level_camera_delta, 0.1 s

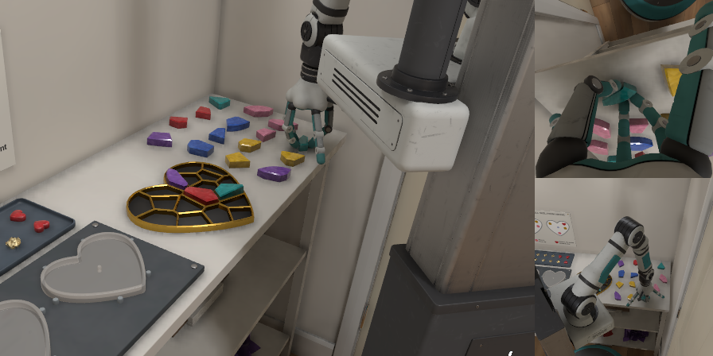R 145 515 1123, 0 100 0, -100 -1 5, 21, tips 0 -20 147, 112 -37 130, 10 15 147, -10 14 147, -110 -36 131. Base. Camera 535, 6 48 87, 99 -12 0

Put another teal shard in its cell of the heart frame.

R500496500500500500484t500508496i494502505m496495497r504494497l505502505 B500500500
